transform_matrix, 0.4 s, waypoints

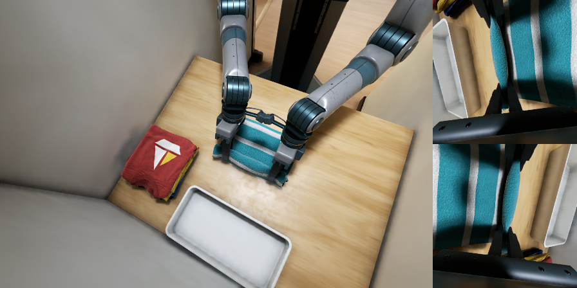R 593 -150 41, 48 -3 -88, 87 -13 48, 12. L 618 16 41, 47 -12 -88, -87 14 -48, 13. Camera 789 -23 812, -27 -21 -94, -31 94 -12
right matrix: 0.133 0.869 0.477 0.593 0.991 -0.133 -0.034 -0.150 0.034 0.477 -0.878 0.041; gripper: 0.012
left matrix: -0.180 -0.865 0.468 0.618 -0.983 0.138 -0.122 0.016 0.041 -0.482 -0.875 0.041; gripper: 0.013

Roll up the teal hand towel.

right matrix: 0.124 0.690 0.713 0.575 0.992 -0.106 -0.070 -0.148 0.027 0.716 -0.698 0.031; gripper: 0.008
left matrix: -0.184 -0.686 0.704 0.602 -0.982 0.102 -0.158 0.019 0.037 -0.720 -0.693 0.031; gripper: 0.007
